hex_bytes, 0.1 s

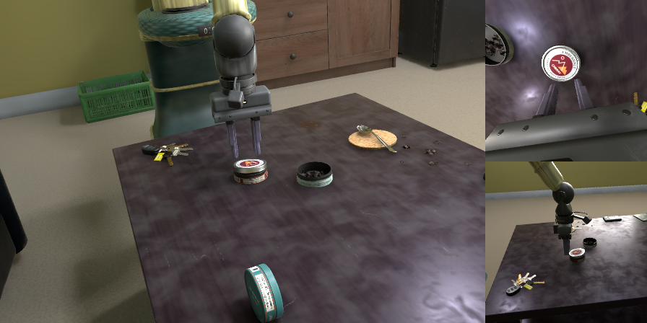R -35 377 828, -1 100 -1, -98 -1 -18, 34. Camera 419, -5 44 90, 99 11 0

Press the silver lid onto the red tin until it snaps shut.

81E7FC816800800800B1E
